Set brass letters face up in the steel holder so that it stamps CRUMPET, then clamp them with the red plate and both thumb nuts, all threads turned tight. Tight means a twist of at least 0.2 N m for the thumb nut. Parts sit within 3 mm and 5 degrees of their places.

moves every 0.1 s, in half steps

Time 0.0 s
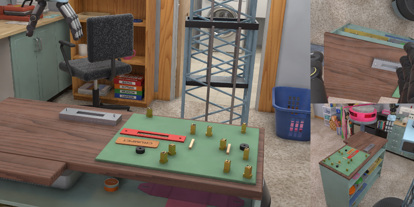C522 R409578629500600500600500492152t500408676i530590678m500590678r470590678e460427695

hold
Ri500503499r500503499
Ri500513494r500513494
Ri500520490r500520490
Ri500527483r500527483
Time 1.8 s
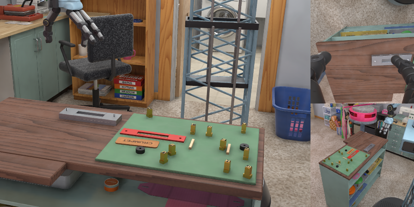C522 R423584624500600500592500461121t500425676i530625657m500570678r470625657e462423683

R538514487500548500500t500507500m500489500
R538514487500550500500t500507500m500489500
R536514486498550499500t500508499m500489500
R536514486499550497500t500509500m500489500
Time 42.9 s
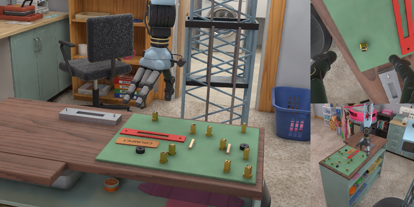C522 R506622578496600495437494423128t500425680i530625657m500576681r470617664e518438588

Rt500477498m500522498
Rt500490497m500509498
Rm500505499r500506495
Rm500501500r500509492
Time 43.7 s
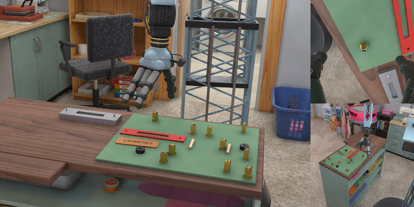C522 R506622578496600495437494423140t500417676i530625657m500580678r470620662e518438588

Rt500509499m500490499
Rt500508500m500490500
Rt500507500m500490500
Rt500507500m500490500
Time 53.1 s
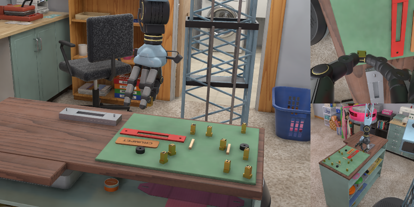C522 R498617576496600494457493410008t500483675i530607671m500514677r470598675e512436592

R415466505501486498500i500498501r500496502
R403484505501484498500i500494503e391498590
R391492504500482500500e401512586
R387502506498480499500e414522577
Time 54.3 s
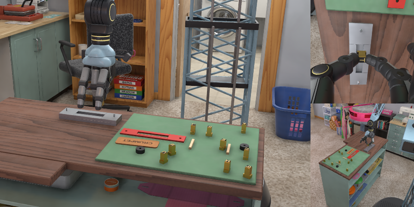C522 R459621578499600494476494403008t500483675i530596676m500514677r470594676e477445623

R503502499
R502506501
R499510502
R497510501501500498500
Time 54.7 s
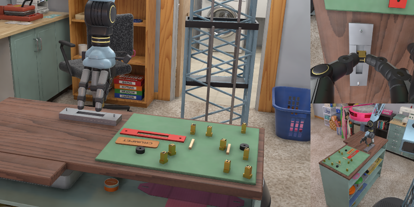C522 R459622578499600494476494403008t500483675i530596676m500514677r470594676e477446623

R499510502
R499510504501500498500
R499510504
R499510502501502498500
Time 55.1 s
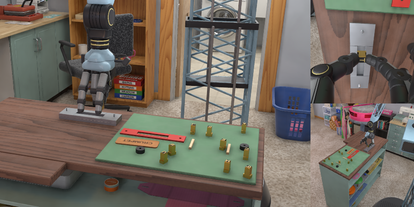C522 R459625578500600495475495403008t500483675i530596676m500514677r470594676e475449624

R498510499
R500510500
R502512501
R502512501
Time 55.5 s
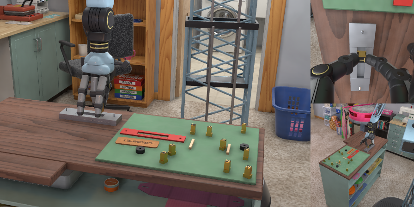C522 R458627578501600495475495403008t500483675i530596676m500514677r470594676e475451624

R500510500
R500510500
R500510500
R500510500
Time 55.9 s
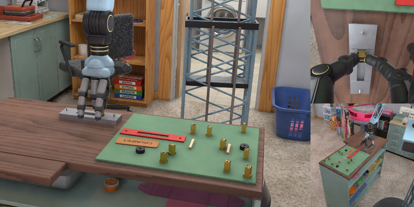C522 R458630578501600495475495403008t500483675i530596676m500514677r470594676e475454623

R500510500
R503510499
R504508501
R504506501
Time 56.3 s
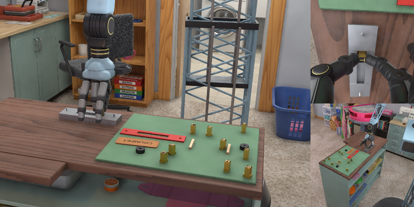C522 R459632578501600495475495403008t500483675i530596676m500514677r470594676e475456622

hold
R500502500
hold
hold
Ri500499501m500485494
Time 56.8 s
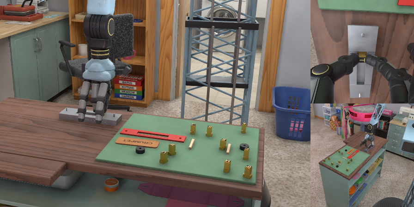C522 R459632578501600495475495403008t500483675i530596676m500514677r470594676e475456622

Rt500505498i500499500m500493497
R500498500t500499500i500500499m500499500
Ri500501500m500501500
Rt500499500i500501500
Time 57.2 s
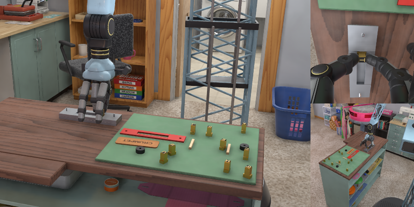C522 R459632578501600495475495403011t500481675i530595675m500516678r470594676e475456622

Rt500499500m500501500
Rt500499500
Rt500495500i500503498m500505500r500504498
R499494502t500495500i500516491m500505500r500516492
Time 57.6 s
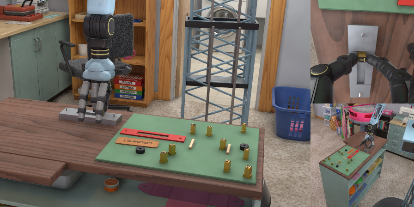C522 R459632578501600495475495403015t500479675i530596676m500518678r470595676e475456622

R500476500i500520488m500505500r500517491
R505454496500498500500t500497500i500519488r500516490
R530438484500492500500i500514490r500514490
R556434470500484500500i500509493r500512490
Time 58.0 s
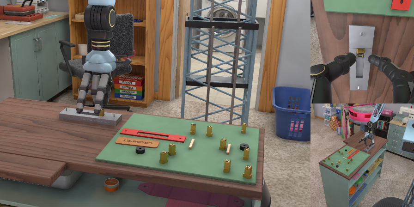C522 R461623577501600495477495403024t500475675i530619662m500523678r470616664e477448622

R577452458502460501500i500505495r500508493
R588476451502438501500i500503497r500504497
R587492450501426498500r500503497e517500478
R582498454501422498500r500504496e510508485
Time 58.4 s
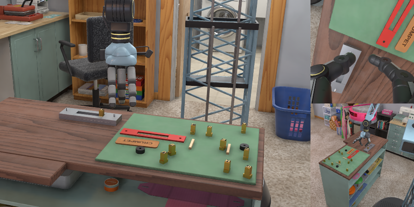C522 R479617567502600496519495402025t500475675i530624657m500523678r470622659e484441615

R580500457500424500500e508516484
R581500455500424500500e513514480
R580500453498424499500e513514480
R581500455498424499500e511520481
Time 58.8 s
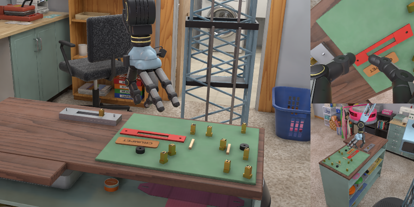C522 R497617557504600497570495429025t500475675i530624657m500523678r470624657e487444611

R580500457498424499500e511524481
R581500455498424499500e512528479
R582500457500424500500e517528475
R581500455500424500500e521526473
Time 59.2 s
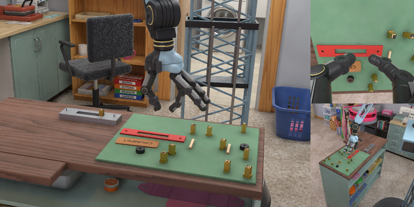C522 R515617547505600500598495480025t500475675i530624657m500523678r470624657e490450606

R579500454498424499500e521530473
R581500455498424499500e521534473
R581500455498424499500
R581502455498424499500
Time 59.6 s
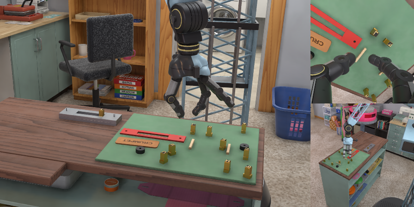C522 R532617538505600503592494538025t500475675i530624657m500523678r470624657e495457600

R585502453500424500500
R588504451500428500500
R590516452498446499500e550546459
R582532457498470499500e550552461
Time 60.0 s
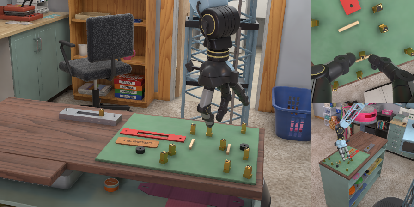C522 R551618527504600505561494579025t500475675i530624657m500523678r470624657e505465591

R553542471500488500500e541546472
R523542487e527538482
R505526496497500501500e507520493
hold
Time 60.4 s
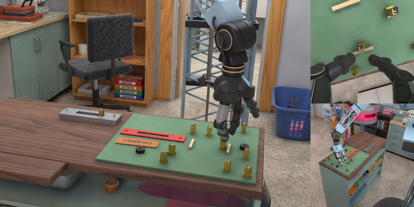C522 R558626523503600505557494582025t500475675i530624657m500523678r470624657e511474586

R499498502
hold
R496502502500500500500t500501500m500499500
R487518508500494500500t500504500m500496500
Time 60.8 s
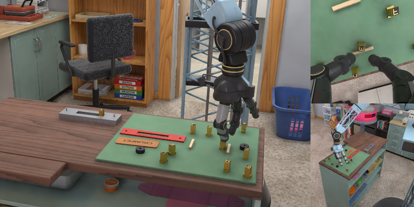C522 R558626523503600505557494582025t500475675i530624657m500523678r470624657e511474586

R481534514500488500500t500508500m500492500
R486532510500490500500t500504500m500496500
R496518502t500504500m500496500
R500506500t500504500m500497500
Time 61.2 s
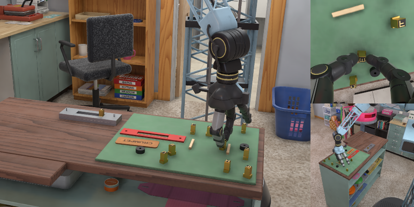C522 R555632525503600505551494586014t500480675i530624657m500517678r470624657e510478587

R500502500t500502500i500499501m500496499r500499501
R500500500t500506498i500496503m500490496r500495505
Rt500510496i500493506m500483493r500493506
Rt500511495i500492506m500483492r500493506
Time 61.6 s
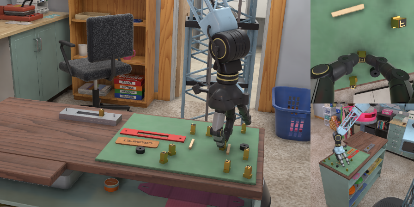C522 R555633525503600505552494586009t500482675i530621660m500514677r470621661e510478587

Rt500512496i500492506m500483493r500492506
R500496500t500511496i500492506r500492506
R500476500i500492505r500492506
R496452502500502500500i500492505r500492505
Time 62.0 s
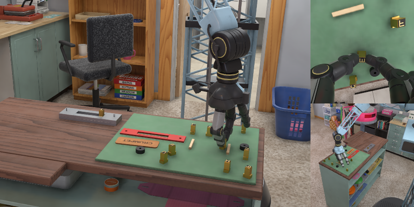C522 R555631525503600505552494585008t500483675i530611667m500514677r470611668e510476587

R478428512500508500500i500492505r500493504e468438522
R454418525500518500500i500493504r500495503e452430535
R429436537501540498500i500493504r500494503
R414466546501564498500i500493504
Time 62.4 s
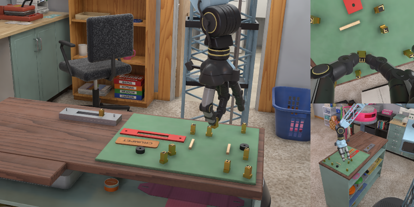C522 R546616530503600504565495576008t500483675i530602672m500514677r470603672e501462594

R412486549501576498500
R415496547501578498500i500495503r500496502e458466541
R417498545503578499500r500495502e462474539
R415500544503578499500
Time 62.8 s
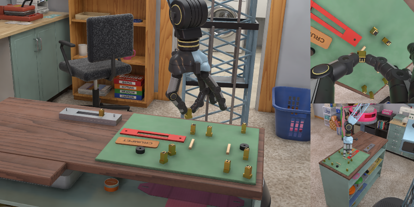C522 R528614540506600501596494527008t500483675i530596676m500514677r470598675e493453603

R418500546503578499500
R419498545500576500500
R418498543500576500500e481470528
R418500546502578501500e482476527
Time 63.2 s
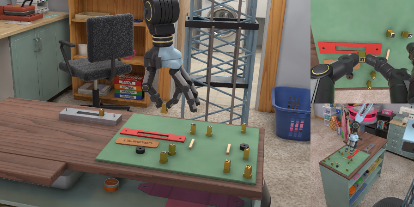C522 R510614549506600498595494469008t500483675i530595677m500514677r470595676e488446609

R418500546502578501500e487476523
R419500545500578500500
R419498545500578500500
R419500545502576501500
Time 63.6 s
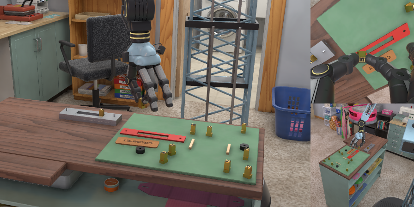C522 R492614559504600495560494420008t500483675i530595677m500514677r470595676e485441614

R418498543502576501500
R418500543500578500500
R414500548500578500500
R412502549502572501500
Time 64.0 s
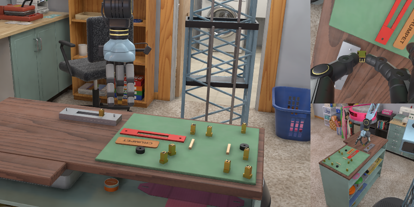C522 R476614568501600494512494401008t500483675i530595677m500514677r470595676e483439618

R407512548501554503500
R414526546499532502500
R443536531500514500500
R473538515e477540516
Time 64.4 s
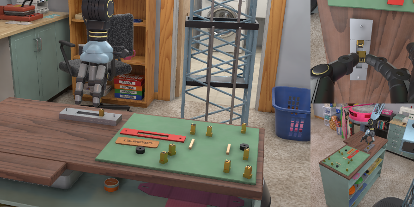C522 R456619579499600494476494403008t500483675i530595677m500514677r470595676e476444625

R493526503e491524503
hold
hold
hold
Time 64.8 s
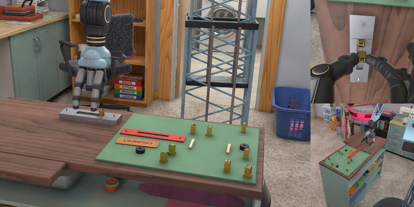C522 R455622579498600495476494403008t500483675i530595677m500514677r470595676e474447626

R503500499
R503504499
R502508501
R502510501
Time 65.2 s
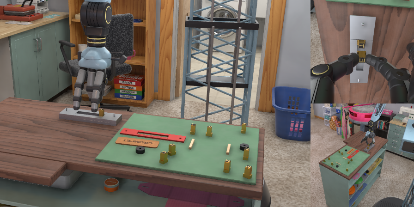C522 R455623579498600495477494403008t500483675i530595677m500514677r470595676e474448625

R502510501499500497500
R501510498
R500510500
R500512500
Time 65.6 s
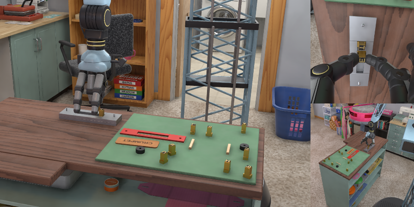C522 R455626579500600494477495403008t500483675i530595677m500514677r470595676e473451626

R502512501
R500510500
R500510500
R500510500
